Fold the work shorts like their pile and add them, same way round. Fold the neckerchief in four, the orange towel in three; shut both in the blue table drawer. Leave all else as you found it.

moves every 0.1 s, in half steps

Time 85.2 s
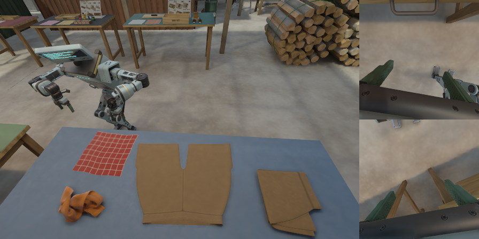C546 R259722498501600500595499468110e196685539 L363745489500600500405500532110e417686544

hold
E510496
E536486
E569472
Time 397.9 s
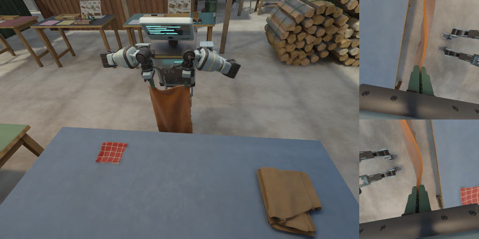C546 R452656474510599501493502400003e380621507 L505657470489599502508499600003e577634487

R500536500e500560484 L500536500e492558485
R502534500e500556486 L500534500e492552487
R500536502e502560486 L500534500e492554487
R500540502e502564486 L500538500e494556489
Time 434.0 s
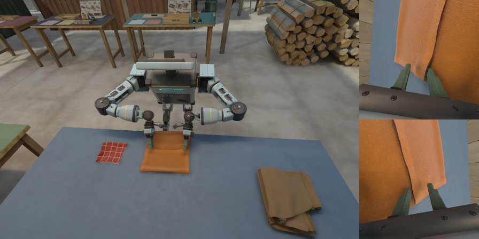C546 R445727403505569428495428430037e367678456 L502729399484570430504571570037e587682440

R501470518504500500510 L501470518506500500510
R501464508506500500500 L501462508506500498500
R500462500 L502464500504500498500
R500476498502500500500 L500478500502500500500
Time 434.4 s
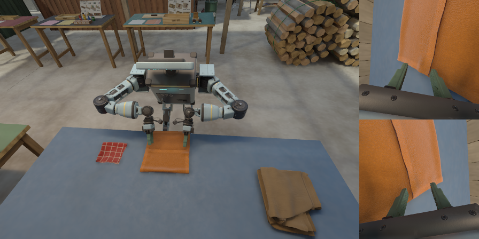C546 R445719407506572431495431428050e366674456 L503721402485572433505569573050e587677440

L500492500
hold
hold
B499500500
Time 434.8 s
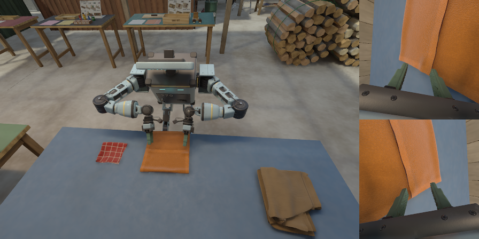C546 R445718407506572431495431428050e366673456 L503720402485573433505568573050e587676440

B491500500
B477500500
B462499500
B451499500
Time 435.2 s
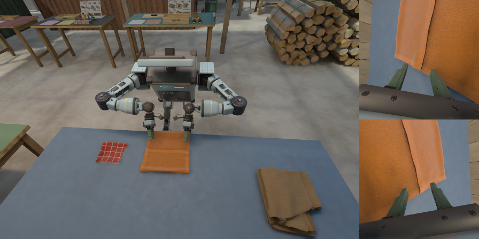C546 R446718418506572431495431427050e367674465 L503721414485573433505568573050e588676449

B445499499
B445499499
B451499500
B461500500
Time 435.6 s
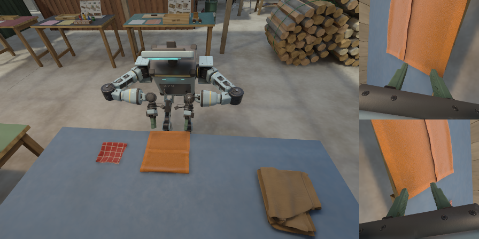C546 R447717442506572431495431428050e368674489 L505720437484572433505569573050e589676472

B474500500
B489500500
hold
L500504494
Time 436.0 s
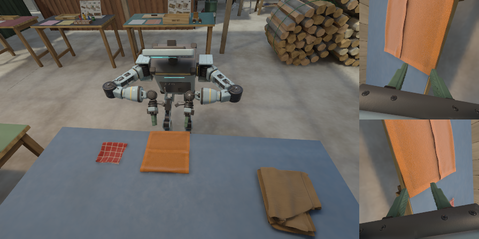C546 R447718446506572431495431428050e369674496 L505720441484573433505568573050e590676479

hold
hold
hold
hold
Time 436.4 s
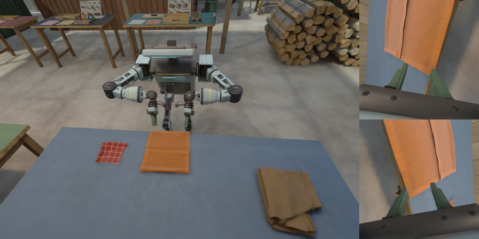C546 R447718446506572431495431428050e369674495 L505720441484573433505568573050e590676479

hold
R496508500498500500504 L502508500498500500504
R492516499496500500514 L502516502496500500514
R488526497496500500500 L504526502494500500500
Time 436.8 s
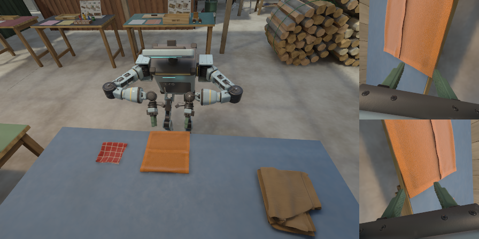C546 R446720445506571430495430429064e368675496 L505723441484571432505570571064e590678479

R486532497494500500509 L504534500494500500509
R486538497492500501500 L504538500492500501500
R490538495492500501505 L504538500492500501506
R494540494494500500500 L502540500492500501500
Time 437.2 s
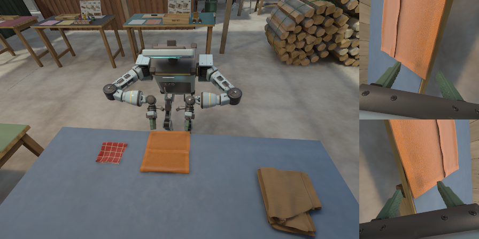C546 R444727444505568427495427432078e366680498 L506730441485568428505573568079e591684480

R498540496494500500504 L500540500494500502503
R500538496494500500500 L498540500496500502500
R502538496e504518500 L500538498496500500500e496518502
R500532496498500500500e504512500 L500532500
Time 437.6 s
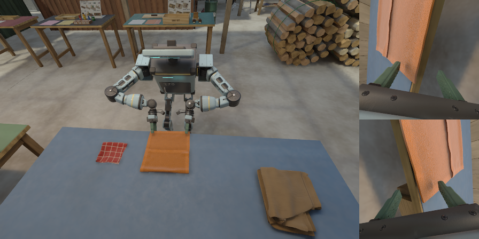C546 R443736443505565424496424435082e367686499 L506739441484565426504576565082e590689481

R500522498498500500500 L500522500498500500500
R502510500
R500504502500500500503 L500502500498500500503
hold
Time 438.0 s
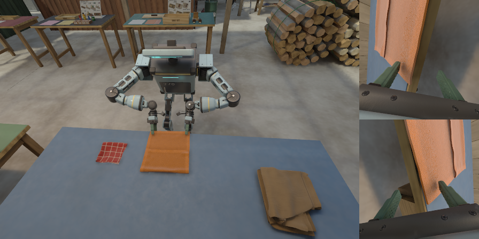C546 R443739443505564424496424436085e367687499 L506742441484564424504577564085e590691482

R500500500
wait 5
R500500498 L500500498
hold
hold
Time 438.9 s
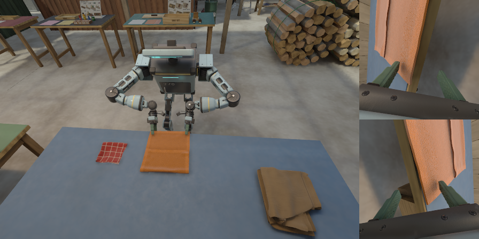C546 R443739443505564424496424436085e367687499 L507742441484564424504577564085e590691482

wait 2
R500502500 L500502500
R500504500
L500504500
R500502500
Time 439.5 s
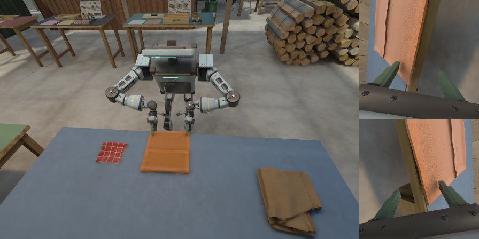C546 R443739443505564424496424436085e367687499 L506742441484564424504577564085e590691482

R500502500 L500504500
R500504500
L498502500
R500502502 L498502500
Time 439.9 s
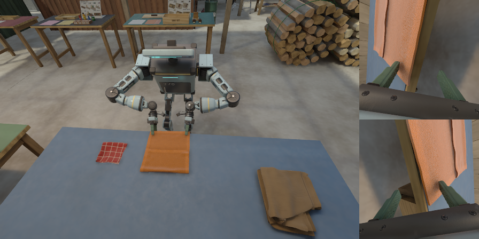C546 R443740443505564424496424436085e367688499 L506743441484564425504577564085e590691482

R500502506 L500504502
R501504510 L500504506
R501504514 L501502510
R501502516 L501502510
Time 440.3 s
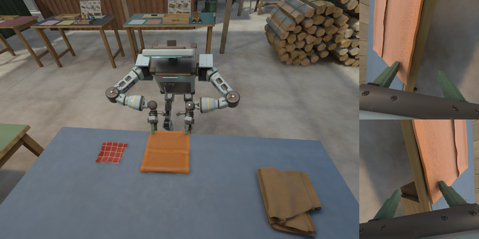C546 R444741445505564424496424435085e367688499 L506744442484564424504577564085e590692482

R501502516 L503502510
R499502516 L503502510
R499502516 L501504510
R501504518500500500500 L499504508
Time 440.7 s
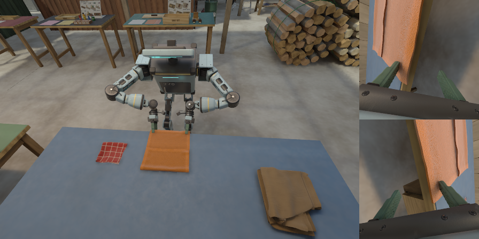C546 R444741448505564423495424436085e369681496 L507744444484564424504577564085e590693482

R501502516 L499504508
R499502510 L501504508
R499502508 L500502506502500500500
hold
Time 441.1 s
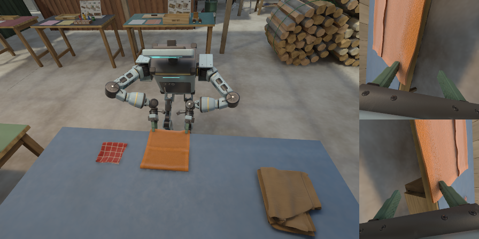C546 R444741451505564423495423436085e373671492 L506744446484564424504577564086e590693483

hold
hold
Re525462484
R500496500e542428475 L502498500
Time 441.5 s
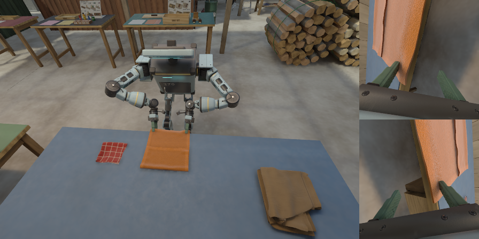C546 R444741451505564423495423436086e375668491 L506744446484564424504577564086e590693483

R502486496e517454491 L502488496
R502480494502500500491e490490507 L501482492502500500491
R497484492e485502509 L499484490
R499486488500500500485 L499486490500500500478
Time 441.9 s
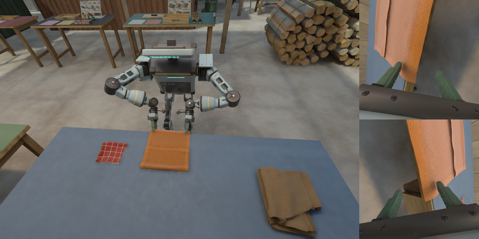C546 R444738450505564424495424435069e376662490 L507741444484564425505576565069e590691482

R499486488 L499486488
R499486488500500500485 L499486488500500500484
R499488488 L499488490
R499490492500500500485 L500490494500500500485
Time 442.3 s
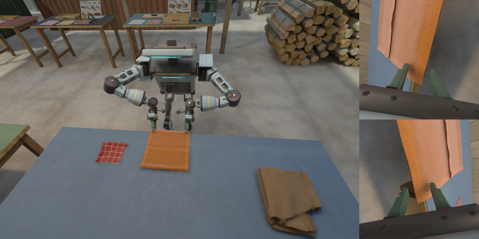C546 R444735447505564424495424435040e375660491 L506738442484564425505576564040e590689482

R500492500 L500492498
R500494504500500500490 L500494504500500500491
R500496506 L500496506
R500496506500500500492 L500496504500500500490
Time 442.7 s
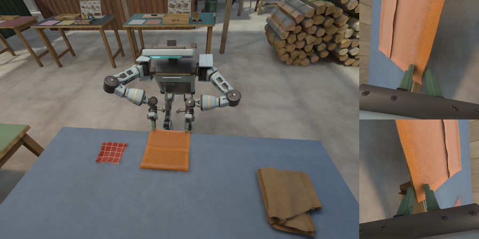C546 R444734448505564424495424435024e375659491 L506737443484564425505576564024e590689482

R500496504 L500496504500500500490
R500496504500500500492 L502496504500500500494
R500498504500500500494 L500496504
R500498502 L500498504500500500503
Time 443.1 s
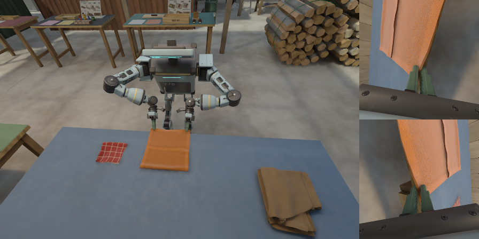C546 R444733449505564424495424435009e375659491 L507736443484564425504576564007e591689482

hold
hold
R500500500500500500495 L500500500500500500495
R500500500500500500495 L500500500500500500495
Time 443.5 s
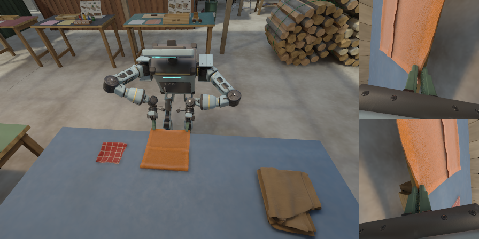C546 R444733449505564424495424435003e375659491 L507736444484564425504576564004e591689482

L500500500500500500495
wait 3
L500502500500500500490
hold
hold
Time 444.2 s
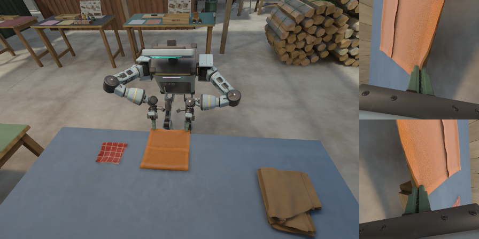C546 R444733449505564424495424435003e375659492 L507736443484564425505577564003e591689482

hold
hold
hold
hold
hold
L500500500
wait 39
R500490500502500500500 L500492498504500500500
R500480498504500500500 L500480498506500500500
R499466492508500499500 L500466494510500499500
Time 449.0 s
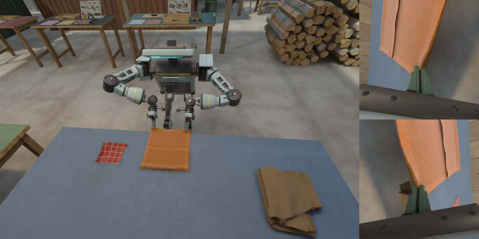C546 R444731449505565424495424435003e374657492 L507735443484565426505575565003e591687481

R499458486512500501500 L499458488514500497500
R499456480516500501500e499446516 L501456484518498497500e495452488
R498458478518500499500e501448516 L499458480518500497500
R498460476520500499500 L498460474520500499500
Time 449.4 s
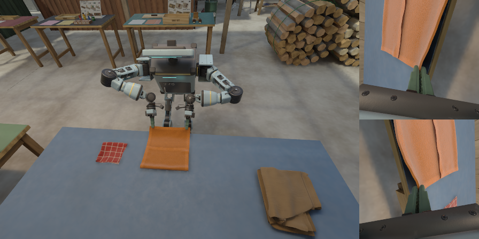C546 R444721445506573432495433426003e374647495 L506724440485574434505567574003e590678479

R496462472520500499500e495472514 L498462474520500499500
R498462470522500498500e497488508 L498464472522500496500
R498464472524502500500e500486504 L498464472524500496500
R498466470524500500500 L498466470526498498500
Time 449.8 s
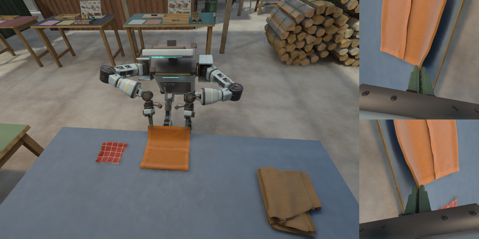C546 R443713439506583445494446416003e373642497 L506716434486584447506554584003e588671477

R498468468524500498500 L500468468524498498500
R498470466526502498500 L498470466524500496500
R497474464526500498500 L497472464526500496500
R497478462526500498500 L497476462528500496500
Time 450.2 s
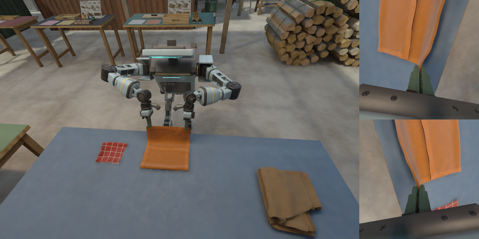C546 R443706432508592462494462408003e377640495 L505709426487592464506537593003e582666474

R497480460528500498500 L497480460528500496500
R499482460528500500500 L495482460528498498500
R499484460528500500500 L497482460528498498500
R499486458528502498500 L497484456528500498500
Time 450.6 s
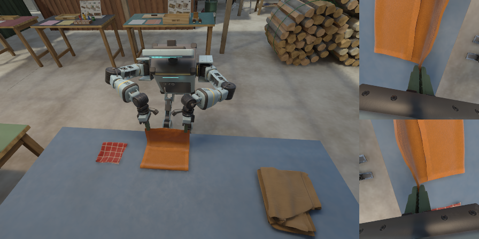C546 R443702423509598482494483402003e386642489 L504705418488598485507516598003e571663470

R497488458526502498500 L495486456526500496500
R497492464520500499500 L495492464520498497500
R498496474514500499500 L498494476514498499500
R501498486 L501496488
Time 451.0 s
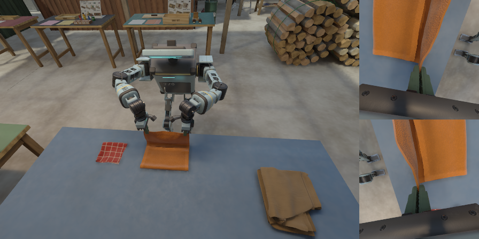C546 R442700416511599498493499400003e398647483 L503703410489599501507500600003e557661468

hold
hold
hold
hold
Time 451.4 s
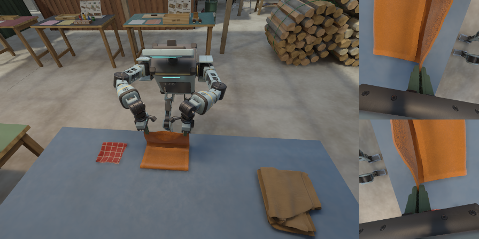C546 R442700415511599498493499400003e399647483 L503703410489599501507500600003e557661468

hold
hold
R500498502502500500500
L500500502 B501500500
R500500502 L500500504
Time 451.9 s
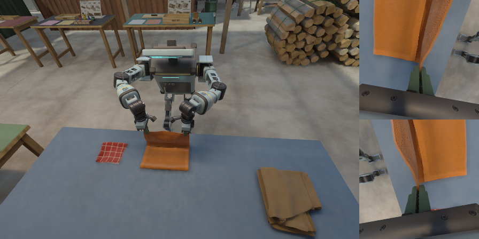C546 R442700415511599499493500400003e399647482 L504703410489599501507500600003e557661467

R500502504 L500502504 B502500500
R500500506 L500502506 B503500500
R501500508 L501500508 B504500500
R501500508 L503500508 B505500500
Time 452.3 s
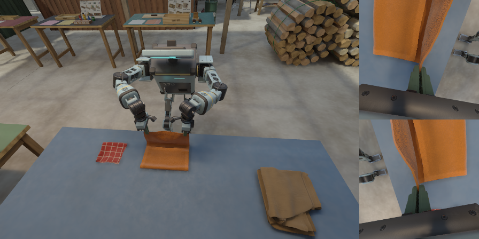C546 R442700415511599499493500400003e398647482 L503703410489599501507500600003e558661466

R499500510 L503500510 B506500500
R499500512 L501502512 B506500500
R501500514 L501502514 B507500500
R501500516 L501500516 B508500500
